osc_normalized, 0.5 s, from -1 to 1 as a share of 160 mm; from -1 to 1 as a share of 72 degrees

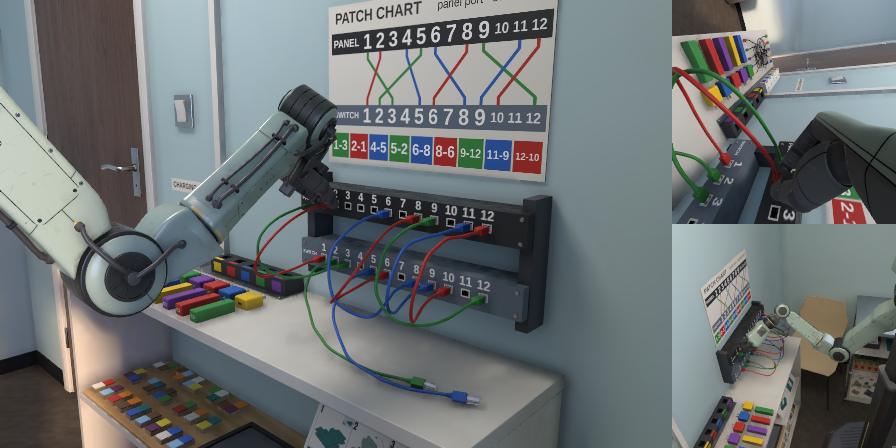R 197 680 236, 20 71 -68, -94 34 9, 1, tips 18 41 149, 22 68 151, 8 54 76, -13 51 68. Base. Camera 698 -254 411, -45 87 -20, 89 45 0

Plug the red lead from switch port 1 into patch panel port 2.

[-0.017, -0.083, -0.022, 0.011, -0.057, 0.216, 0.95, -0.025, -0.152, 0.050, -0.025, 0.150, 0.056, 0.000, 0.000, 0.000, 0.000, 0.000, 0.000, 0.000, 0.000, 0.000]
